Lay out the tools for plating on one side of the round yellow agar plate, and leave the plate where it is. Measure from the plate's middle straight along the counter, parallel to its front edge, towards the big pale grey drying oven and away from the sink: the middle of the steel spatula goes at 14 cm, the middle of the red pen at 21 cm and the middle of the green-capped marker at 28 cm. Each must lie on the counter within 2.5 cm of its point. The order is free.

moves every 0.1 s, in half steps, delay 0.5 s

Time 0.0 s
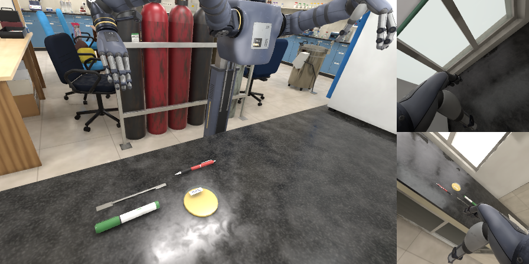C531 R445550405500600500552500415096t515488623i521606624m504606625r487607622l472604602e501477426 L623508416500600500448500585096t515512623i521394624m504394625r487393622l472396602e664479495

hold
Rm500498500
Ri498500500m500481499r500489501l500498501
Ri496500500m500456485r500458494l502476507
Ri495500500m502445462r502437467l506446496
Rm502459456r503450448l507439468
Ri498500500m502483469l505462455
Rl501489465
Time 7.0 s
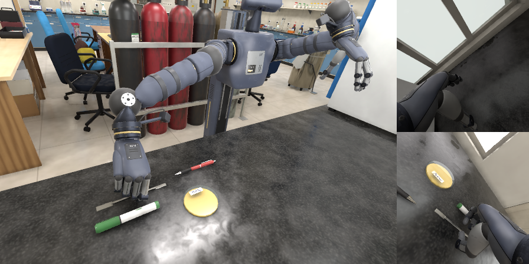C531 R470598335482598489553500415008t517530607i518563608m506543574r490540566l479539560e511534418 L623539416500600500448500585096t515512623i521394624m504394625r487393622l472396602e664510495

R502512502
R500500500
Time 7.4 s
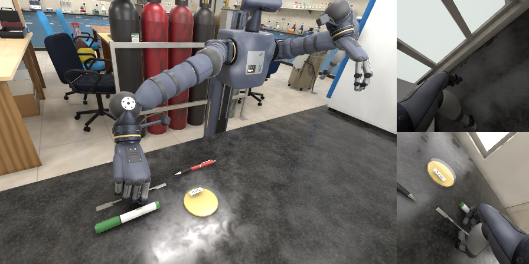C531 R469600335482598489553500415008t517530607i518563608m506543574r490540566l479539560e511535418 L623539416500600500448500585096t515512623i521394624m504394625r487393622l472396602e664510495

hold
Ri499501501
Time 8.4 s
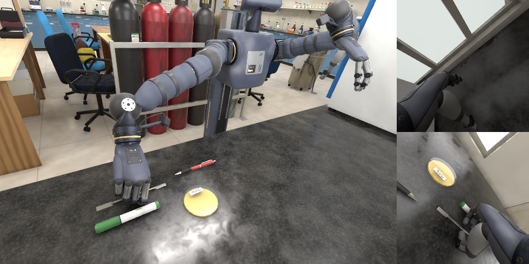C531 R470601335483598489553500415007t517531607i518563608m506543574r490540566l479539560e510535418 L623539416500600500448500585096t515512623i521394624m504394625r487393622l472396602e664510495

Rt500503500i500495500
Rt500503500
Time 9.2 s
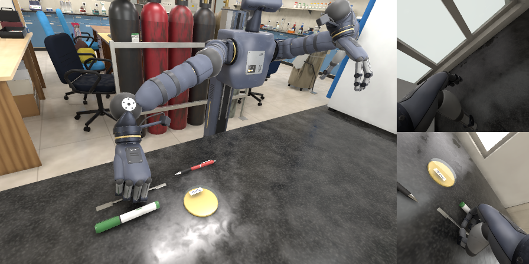C531 R470601335483598489553500415000t517537607i519553608m506543574r490540566l479539560e511535418 L623539416500600500448500585096t515512623i521394624m504394625r487393622l472396602e664510495

Rt500503499r500501498
hold
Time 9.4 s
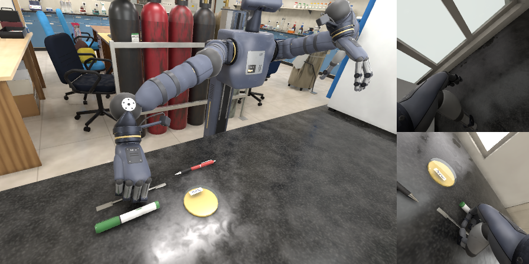C531 R470601335483598489553500415000t518537606i519553608m506543573r490540566l478539559e511535418 L623539416500600500448500585096t515512623i521394624m504394625r487393622l472396602e664510495

R500498500
R500494500
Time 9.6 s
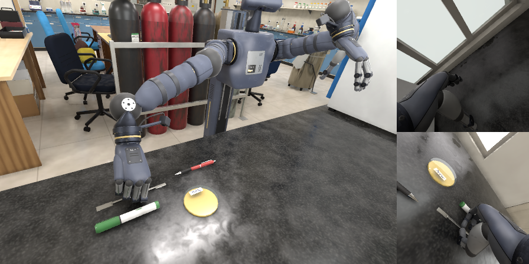C531 R470601335483598489553500415000t518537606i519553608m506543571r490540563l479539557e511535418 L623539416500600500448500585096t515512623i521394624m504394625r487393622l472396602e664510495

R500486500
R500474500
R500466500
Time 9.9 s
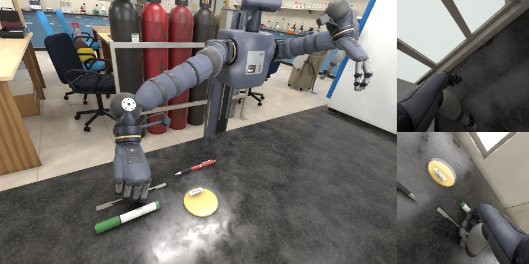C531 R470601335483598489553500415000t518537606i519553608m506543569r490541562l479540555e511535418 L623539416500600500448500585096t515512623i521394624m504394625r487393622l472396602e664510495

R500464500
R500468500
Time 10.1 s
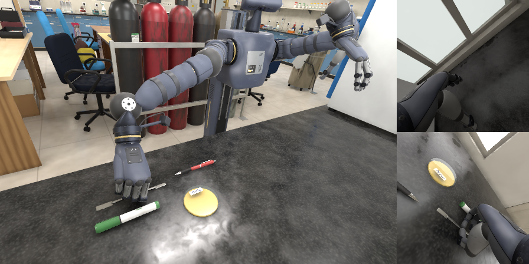C531 R470601335482598489553500415000t517537607i519553608m506543568r491541561l479540555e511535418 L623539416500600500448500585096t515512623i521394624m504394625r487393622l472396602e664510495

R500482502
hold
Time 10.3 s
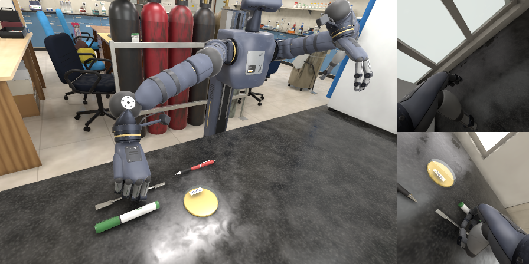C531 R470598335483598489553500415000t517537607i519553608m506543568r491541561l479540555e511533418 L623539416500600500448500585096t515512623i521394624m504394625r487393622l472396602e664510495

hold
R502498498
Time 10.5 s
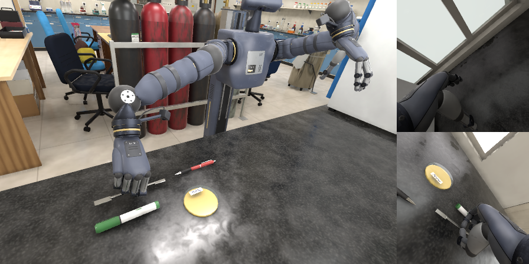C531 R470595335482598489553500415000t517537607i519553608m506543568r491541561l479540555e511532418 L623539416500600500448500585096t515512623i521394624m504394625r487393622l472396602e664510495

R510496502500494500500
R523492506500484500500
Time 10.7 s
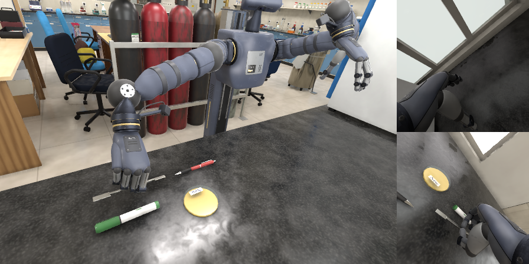C531 R470592335482598489553500415000t517537607i519553608m506543568r491541561l479540555e511530418 L623539416500600500448500585096t515512623i521394624m504394625r487393622l472396602e664510495

R543486511500470500500
R565480514500456500500
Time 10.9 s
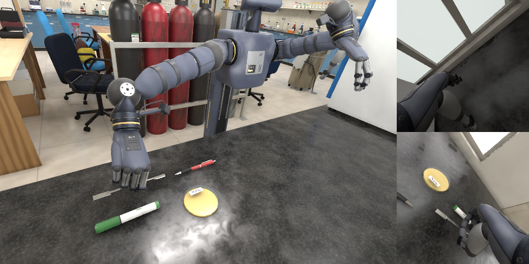C531 R469592335482598489553500415000t517537607i519553608m506543568r491541561l479540555e512530418 L623539416500600500448500585096t515512623i521394624m504394625r487393622l472396602e664510495

R582480519500450500500
R594486523500446500500
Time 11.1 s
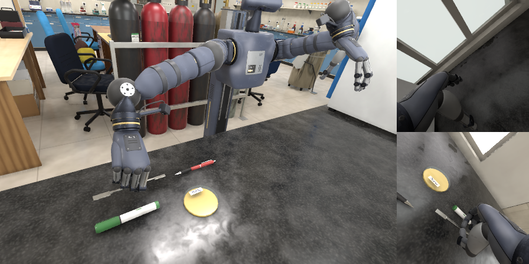C531 R470592335483598489554500416000t517537607i519553608m506543568r491541561l479540555e512530418 L623539416500600500448500585096t515512623i521394624m504394625r487393622l472396602e664510495

R597492524500444500500
R597496524502444500500
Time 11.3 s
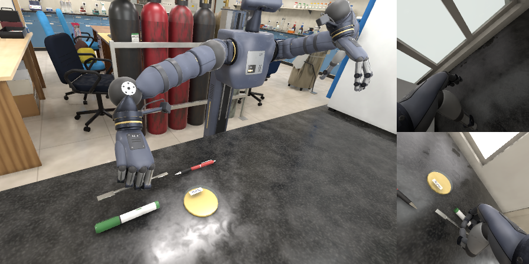C531 R473591336483598488560500420000t517537607i519553608m506543568r491541561l479540555e512529418 L623539416500600500448500585096t515512623i521394624m504394625r487393622l472396602e664510495

R599500524502446500500
R599502524502446500500
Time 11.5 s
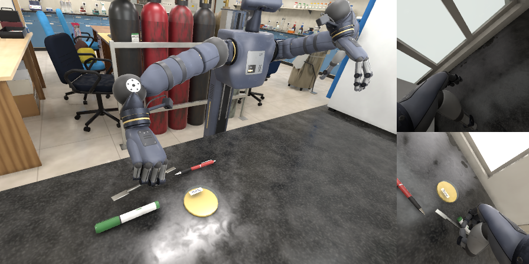C531 R480589337486598485573500431000t517537607i519553608m506543568r491541561l479540555e515527418 L623539416500600500448500585096t515512623i521394624m504394625r487393622l472396602e664510495

R599500524502444498500
R598500522500444498500
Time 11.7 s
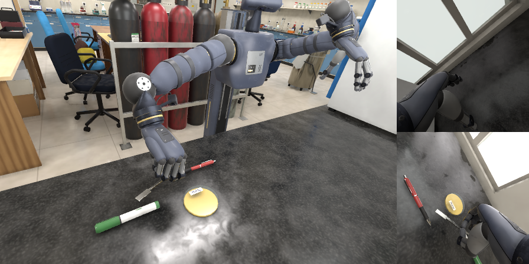C531 R491588339489598482585500447000t517537607i519553608m506543568r491541561l479540555e519525418 L623539416500600500448500585096t515512623i521394624m504394625r487393622l472396602e664510495

R596500521500446500500
R594502523500446500500
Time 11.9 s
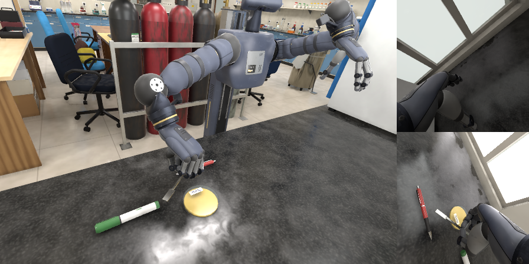C531 R504587342493598480595500470000t517537607i519553608m506543568r491541561l479540555e526523418 L623539416500600500448500585096t515512623i521394624m504394625r487393622l472396602e664510495

R584512520502448500500
R566526517502454500500
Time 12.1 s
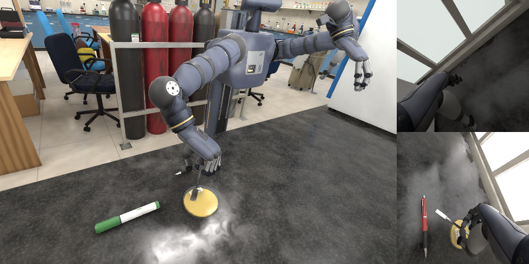C531 R512587344496598479599501485000t517537607i519553608m506543568r491541561l479540555e528523418 L623539416500600500448500585096t515512623i521394624m504394625r487393622l472396602e664510495

R541538509500468498500
R523546506500482498500
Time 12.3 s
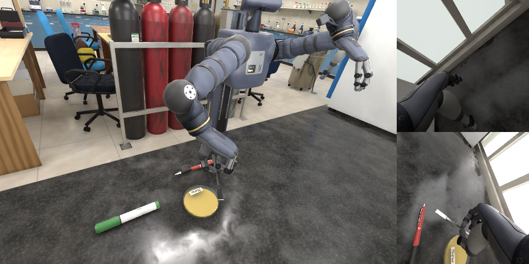C531 R523588346501598479600500506000t517537607i519553608m506543568r491541561l479540555e532524418 L623539416500600500448500585096t515512623i521394624m504394625r487393622l472396602e664510495

R508542503
R502532500500498500500
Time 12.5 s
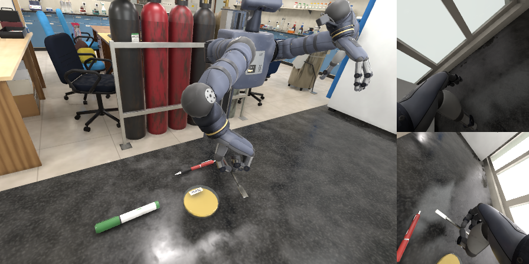C531 R533588349505598479597501525000t517537607i519553608m506543568r491541561l479540555e536525419 L623539416500600500448500585096t515512623i521394624m504394625r487393622l472396602e664510495

R500520500
R500514500
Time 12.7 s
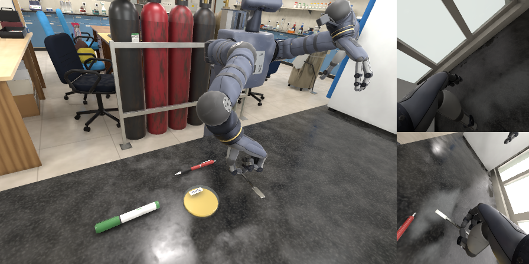C531 R539591350508598481591501540000t517537607i519553608m506543568r491541561l479540555e537528418 L623539416500600500448500585096t515512623i521394624m504394625r487393622l472396602e664510495

hold
hold
